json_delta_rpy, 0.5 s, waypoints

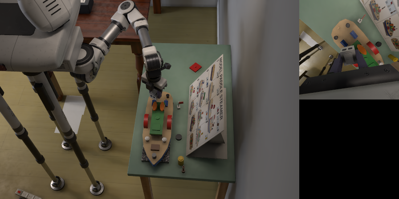R 564 -21 176, 0 0 -100, 87 -49 0, 37. Base. Camera 736 -1012 1528, -12 57 -81, 99 10 -7

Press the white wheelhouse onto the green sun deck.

{"arm": {"position": {"x": 7.4, "y": -85.4, "z": -1.3}, "rotation": {"roll": -0.2, "pitch": -0.1, "yaw": -34.9}, "grip": 0.24}, "base": {"forward": 0.1, "left": -0.1, "turn_left": 0.0}}
